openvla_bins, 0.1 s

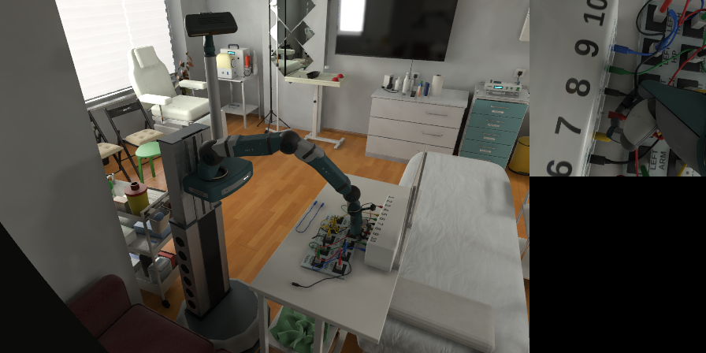R 474 264 1576, 72 42 56, -50 87 -1, 2, tips 18 34 106, 18 57 108, 7 45 63. Base. Camera 1915, -3 -87 -49

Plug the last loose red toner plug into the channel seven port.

129 128 127 128 128 128 0 128 128 128 128 128 128 128 128 128 128 128 128
